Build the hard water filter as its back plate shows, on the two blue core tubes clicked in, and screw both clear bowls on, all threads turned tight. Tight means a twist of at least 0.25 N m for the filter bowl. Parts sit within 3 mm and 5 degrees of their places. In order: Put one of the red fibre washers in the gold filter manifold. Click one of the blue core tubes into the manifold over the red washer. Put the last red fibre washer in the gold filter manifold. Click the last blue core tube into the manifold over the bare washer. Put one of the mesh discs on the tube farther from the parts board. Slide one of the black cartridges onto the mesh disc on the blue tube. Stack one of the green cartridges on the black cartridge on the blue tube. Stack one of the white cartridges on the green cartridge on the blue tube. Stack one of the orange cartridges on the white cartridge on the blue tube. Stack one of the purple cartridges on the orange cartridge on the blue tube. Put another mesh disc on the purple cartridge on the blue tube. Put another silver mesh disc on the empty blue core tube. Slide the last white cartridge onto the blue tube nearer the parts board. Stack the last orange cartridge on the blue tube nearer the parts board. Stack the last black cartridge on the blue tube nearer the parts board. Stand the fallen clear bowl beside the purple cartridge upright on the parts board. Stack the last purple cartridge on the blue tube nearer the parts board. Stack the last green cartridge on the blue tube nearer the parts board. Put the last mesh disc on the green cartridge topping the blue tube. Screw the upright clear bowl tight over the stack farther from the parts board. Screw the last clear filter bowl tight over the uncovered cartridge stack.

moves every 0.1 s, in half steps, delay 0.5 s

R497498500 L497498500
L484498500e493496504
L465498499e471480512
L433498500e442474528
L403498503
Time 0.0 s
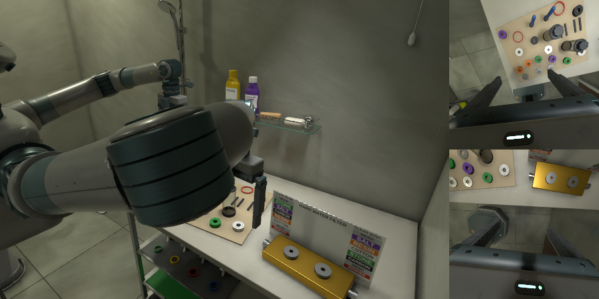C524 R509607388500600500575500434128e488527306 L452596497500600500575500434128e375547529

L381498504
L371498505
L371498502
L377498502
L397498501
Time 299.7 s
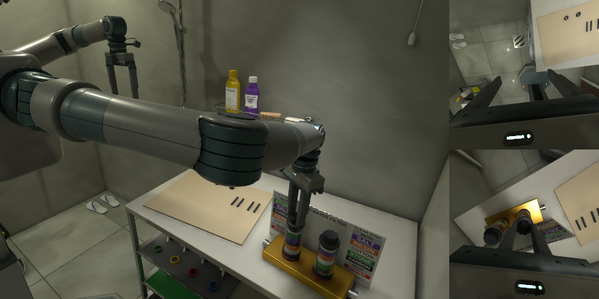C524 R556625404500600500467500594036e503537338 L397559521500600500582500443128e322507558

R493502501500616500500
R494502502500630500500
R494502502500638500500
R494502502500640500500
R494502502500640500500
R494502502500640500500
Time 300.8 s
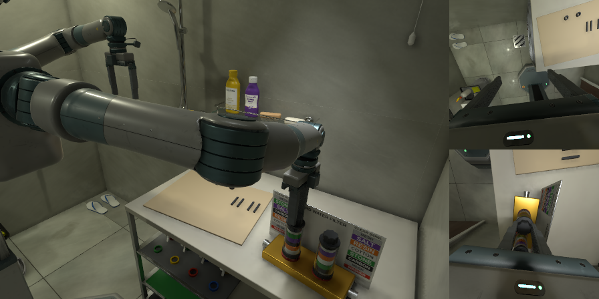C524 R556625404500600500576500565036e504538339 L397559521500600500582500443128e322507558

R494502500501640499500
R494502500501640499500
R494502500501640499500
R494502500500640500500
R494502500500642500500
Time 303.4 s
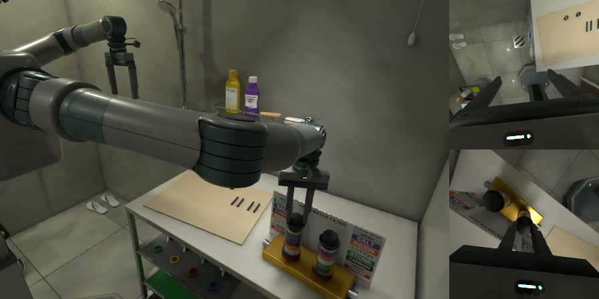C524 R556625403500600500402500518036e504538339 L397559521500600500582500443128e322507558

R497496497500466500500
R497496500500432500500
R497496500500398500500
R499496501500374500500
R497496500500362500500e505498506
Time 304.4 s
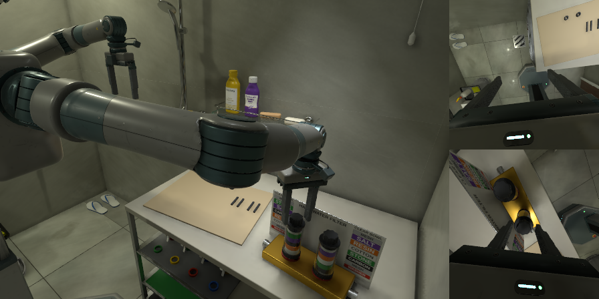C524 R556625403500600500405500469062e504538339 L397559521500600500582500443128e322507558

R497496500500356500500
R497496500500356500500
R497496500500356500500
R497498500500356500500
R497496500501356499500e505496506
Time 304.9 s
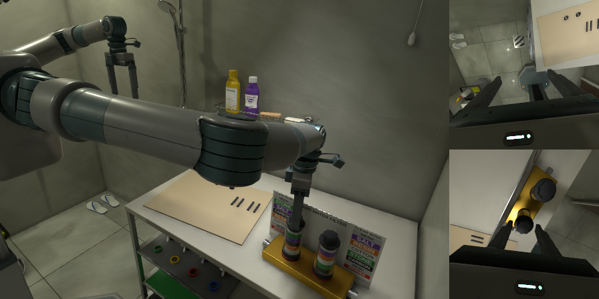C524 R556625404500600500476500403062e504538339 L397559521500600500582500443128e322507558

R497496500501356499500
R497496500501356499500
R497498500500356500500
R497498500499356499500
R497496500499356499500
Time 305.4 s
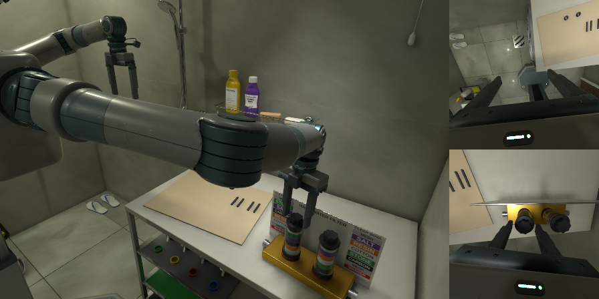C524 R556625404500600500570500429062e504538339 L397559521500600500582500443128e322507558

R497496500500356500500
R497496500500356500500
R497498500500366500500
R497498500501384499500
R497498500500422500500
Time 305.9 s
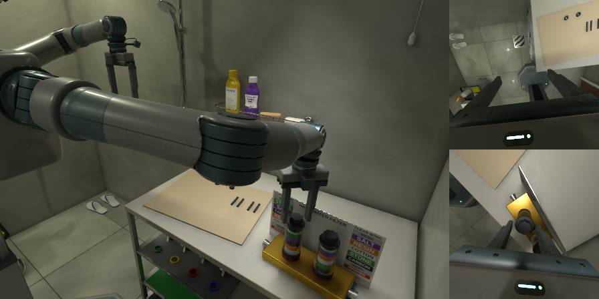C524 R556625404500600500594500533062e504538339 L397559521500600500582500443128e322507558

R496496498500458500500
hold
hold
hold
R497498500
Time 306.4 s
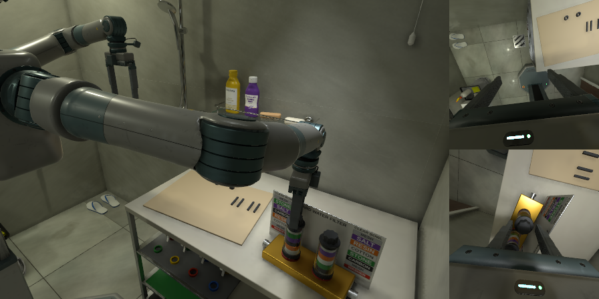C524 R556625404500600500529500596062e504538339 L397559521500600500582500443128e322507558

R497498500500500500460
R497498500500500500460
R497498500500500500460
R497496500500500500490
R497496500500516500490
R497496500500546500490
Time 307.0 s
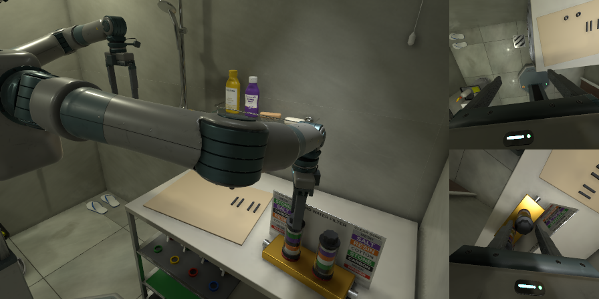C524 R556625404500600500518500598062e504538339 L397559521500600500582500443128e322507558

R497498500500582500500
R497498500500612500500
R497498500500630500500
R497498500500640500500
R497498500500644500500
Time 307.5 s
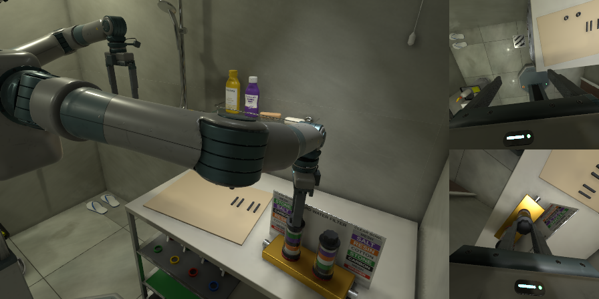C524 R556625404500600500520500598036e504538339 L397559521500600500582500443128e322507558

R496498498500644500500
R496498498500644500500
R496496498500644500500
R496496498500644500500
R496496498500644500500
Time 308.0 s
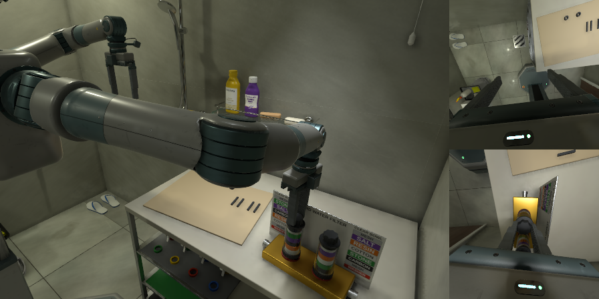C524 R556625404500600500581500559036e504538339 L397559521500600500582500443128e322507558

R494496500500646500500
R493496498500646500500
R493496498500644500500e505498506
R493496498500644500500
R494496500500644500500
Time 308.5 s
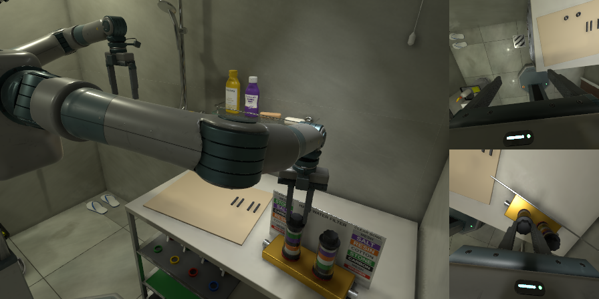C524 R556625404500600500592500461036e504538339 L397560521500600500582500443128e322507558

R493496501500644500500
R493496501500644500500
R493496501500644500500
R493496501500644500500
R493496501500644500500
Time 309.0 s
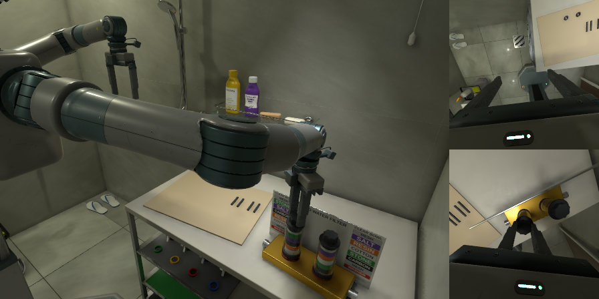C524 R557626404500600500505500400036e504538339 L397559521500600500582500443128e322507558

R494496502500638500500
R494496502500624500500
R494496502500596500500
R494496502500564500500
R494496502500536500526
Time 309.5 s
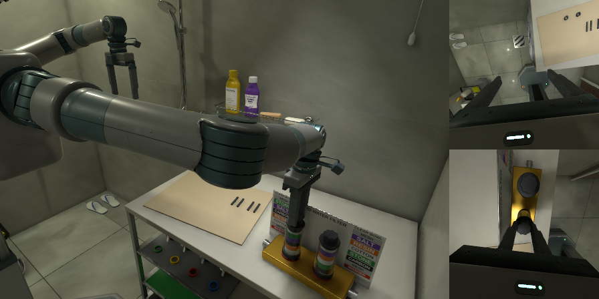C524 R557626404500600500417500444036e504538339 L397559521500600500582500443128e322507558

hold
hold
hold
R499498499500486500500
R499498499500460500500
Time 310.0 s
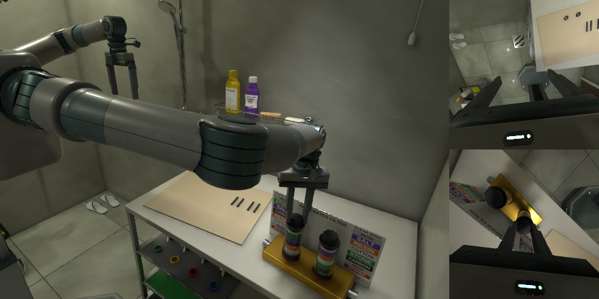C524 R556626403500600500401500513036e504539339 L397559521500600500582500443128e322507558

R497498500500428500500
R497496500501398499500e504498504
R497496500501378499500
R497496500500368500500
R497496500500364500500
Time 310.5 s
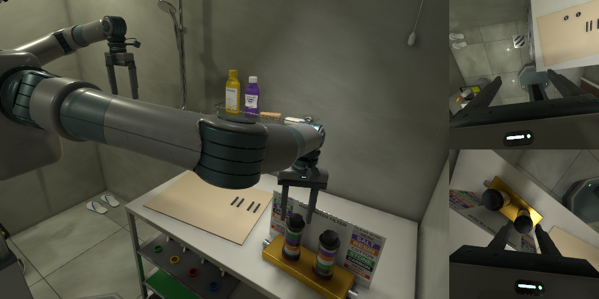C524 R556626404500600500401500514062e504539339 L397559521500600500582500443128e322507558

R497498500500362500500
R497498500500362500500
R497496500500362500500
R496496498500362500500
R496498498500362500500
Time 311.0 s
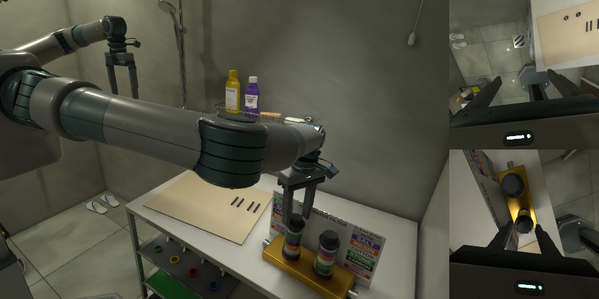C524 R556626404500600500419500442062e504538339 L397559521500600500582500443128e322507558

R496498498499362499500
R497496500499362499500e505498506
R497496500500360500500
R500496500500360500500
R499498499500362500500
